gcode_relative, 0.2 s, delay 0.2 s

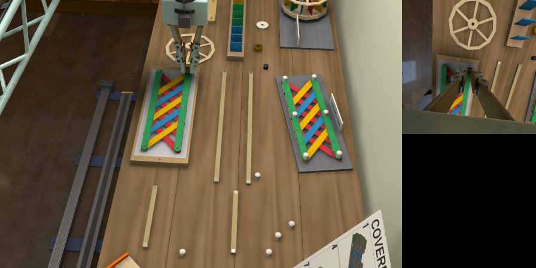R 412 851 63, 0 0 -100, 100 0 0, 12. Camera 554 -377 1079, -6 68 -73, 100 8 0

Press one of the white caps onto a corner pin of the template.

G91 G1 X-0.1 Y0.1 Z-4.2 A0.0 B0.0 C0.0 S0.0
